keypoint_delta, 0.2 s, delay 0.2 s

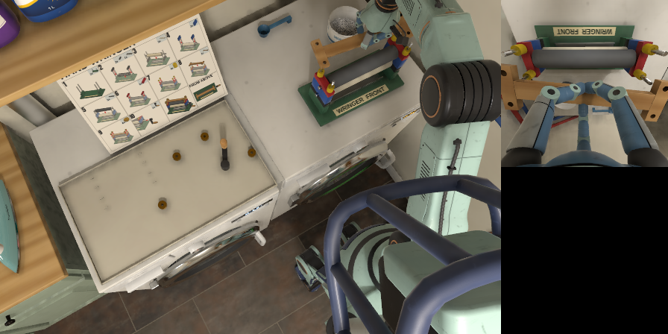R 321 891 627, 0 100 0, -100 0 4, 17, tips 0 -5 144, 5 3 144, -34 17 145. Base. Camera 1125, 0 96 29, 100 0 0

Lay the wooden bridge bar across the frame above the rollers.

R503505495518494471527499465t500520486i474484476m530486488 B500500500
